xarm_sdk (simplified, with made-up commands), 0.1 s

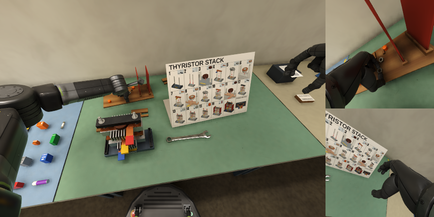R 406 -406 316, 0 0 -100, 100 0 0, 62, tips 15 8 124, 23 85 125, 6 85 126, -10 41 66, -21 39 59. L 619 212 3, 0 0 -100, -93 -36 0, 5, tips 18 -32 106, 18 -60 107, 6 -44 73, -10 -40 65, -21 -39 59. Base. Head 0 48. Camera 103 -1 564, 62 0 -79, 0 -100 0
right.set_servo_cartesian([405.6, -405.8, 316.0, 179.9, -0.1, 90.1])
right.set_gripper_position(550)
right.move_thumb(14.7, 8.1, 124.5)
right.move_index(23.4, 85.2, 125.4)
right.move_middle(5.9, 85.3, 125.6)
right.move_ring(-9.7, 40.7, 66.0)
right.move_little(-21.5, 39.4, 59.1)
left.set_servo_cartesian([619.4, 211.6, 3.5, 179.9, 0.0, -68.9])
left.set_gripper_position(47)
left.move_thumb(17.6, -31.6, 106.0)
left.move_index(18.4, -60.1, 107.2)
left.move_middle(6.4, -43.8, 73.3)
left.move_ring(-9.6, -39.9, 65.3)
left.move_little(-21.4, -38.9, 59.3)
base.move(0.0, 0.0, 0.0)
head.move(0.0, 47.9)

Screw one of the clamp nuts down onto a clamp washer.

right.set_servo_cartesian([405.8, -405.7, 316.0, 179.9, -0.1, 90.1])
right.set_gripper_position(554)
right.move_thumb(14.8, 8.2, 124.5)
right.move_ring(-9.8, 40.7, 65.4)
right.move_little(-21.3, 39.4, 58.5)
left.set_servo_cartesian([618.9, 211.3, 2.4, 179.8, 0.1, -68.9])
left.set_gripper_position(0)
left.move_thumb(18.0, -38.0, 102.6)
left.move_index(19.1, -54.0, 103.8)
left.move_middle(6.4, -43.7, 70.8)
left.move_ring(-9.6, -39.9, 62.3)
left.move_little(-20.3, -38.9, 56.6)
base.move(0.0, -0.1, 0.0)
head.move(0.1, 48.0)
